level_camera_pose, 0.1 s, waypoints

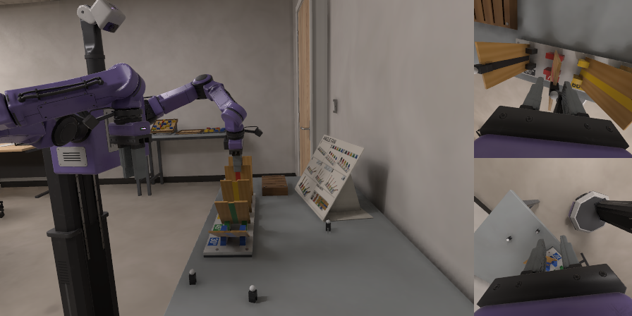R -256 172 765, 0 100 0, -83 0 55, 30. L -10 272 1249, 2 96 28, -7 28 -96, 38. Base. Camera 472, -1 19 98, 100 5 0
R436543441500600500417500555030 L497568562502596528493528404038 B500500500

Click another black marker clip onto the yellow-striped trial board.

R436543441499600501417499556030 L497551559502596528493528404038
